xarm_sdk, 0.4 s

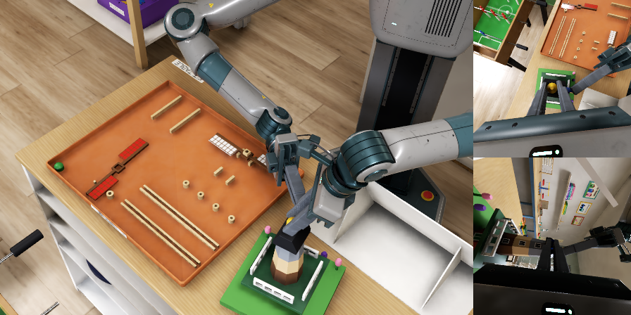R 701 -118 1034, 83 55 2, -1 -1 100, 7. L 768 -123 1077, 5 -40 -91, -99 -13 0, 26. Base. Camera 1408 10 2042, -60 -24 -77, -38 93 1
right.set_servo_cartesian([700.8, -118.4, 1034.4, 89.0, 0.1, 123.6])
right.set_gripper_position(44)
left.set_servo_cartesian([768.1, -123.4, 1077.4, 179.9, -24.1, -82.5])
left.set_gripper_position(169)
base.move(0.0, 0.0, 0.0)

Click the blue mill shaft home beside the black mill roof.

right.set_servo_cartesian([711.0, -118.0, 1034.2, 89.2, 0.1, 123.0])
right.set_gripper_position(3)
left.set_servo_cartesian([762.4, -123.1, 1078.3, 179.6, -24.1, -82.6])
left.set_gripper_position(95)
